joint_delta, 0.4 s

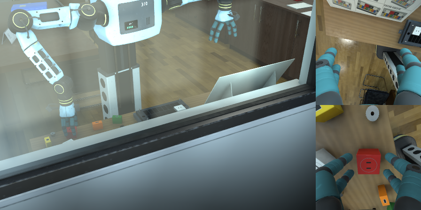R joints 49 105 -112 125 -128 35 68, 172 -426 41, 0 0 -100, -86 51 0, 59, tips 19 -36 131, 19 39 132, -19 39 132, -19 -38 131. L joints 117 98 -103 132 -83 103 -54, 322 360 338, 0 0 -100, 0 -100 0, 112, tips 19 66 131, 19 -66 131, -19 -66 131, -19 66 131. Torso joints 788. Base. Camera 1537 -896 966, -71 49 -51, 59 81 -3

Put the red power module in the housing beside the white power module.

R499489494490491494511486t500508500i500493500m500492500r500508500 B500500500
